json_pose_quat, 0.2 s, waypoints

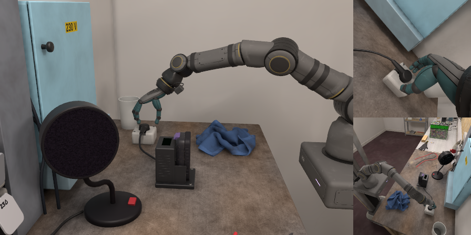R 688 -81 74, 4 4 -100, 99 12 5, 47, tips 13 9 104, 18 69 106, 3 69 105. Camera 506 999 447, 7 -95 -31, -100 -8 1
{"arm": {"position": [0.688, -0.081, 0.074], "rotation": [0.004, 0.663, 0.748, 0.028], "gripper": 0.047, "thumb": [0.013, 0.009, 0.104], "index": [0.018, 0.069, 0.106], "middle": [0.003, 0.069, 0.105]}}

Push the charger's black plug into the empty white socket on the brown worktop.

{"arm": {"position": [0.670, -0.083, 0.076], "rotation": [0.022, 0.663, 0.748, 0.029], "middle": [0.004, 0.068, 0.105]}}
